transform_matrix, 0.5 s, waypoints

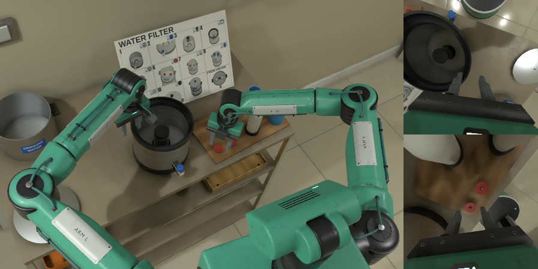R 598 -129 55, -7 7 -100, -65 -76 0, 46. L 654 166 206, 0 0 -100, -28 96 0, 40. Base. Camera -99 349 1374, 48 -27 -84, -36 -93 10
right matrix: 0.754 -0.653 -0.070 0.598 -0.650 -0.757 0.067 -0.129 -0.097 -0.005 -0.995 0.055; gripper: 0.046
left matrix: -0.960 -0.281 0.001 0.654 -0.281 0.960 -0.004 0.166 0.000 -0.004 -1.000 0.206; gripper: 0.040
base: 0.000 0.000 0.000

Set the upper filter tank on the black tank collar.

right matrix: 0.754 -0.653 -0.071 0.598 -0.650 -0.757 0.066 -0.128 -0.096 -0.004 -0.995 0.055
left matrix: -0.642 -0.766 0.008 0.705 -0.766 0.642 -0.003 0.327 -0.003 -0.008 -1.000 0.196
